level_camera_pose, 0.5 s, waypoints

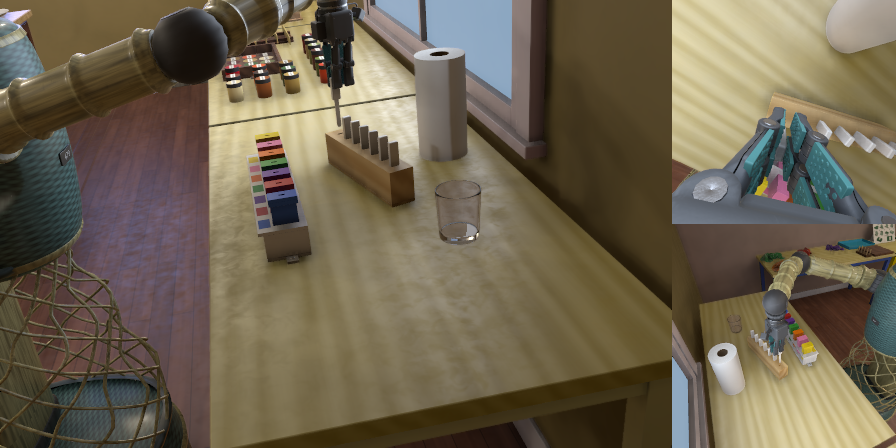R -33 404 1515, 1 100 -1, 44 -1 -90, 10. Camera 604, -5 45 89, 99 11 0
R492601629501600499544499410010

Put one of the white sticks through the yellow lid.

R474586620500600500531500405007
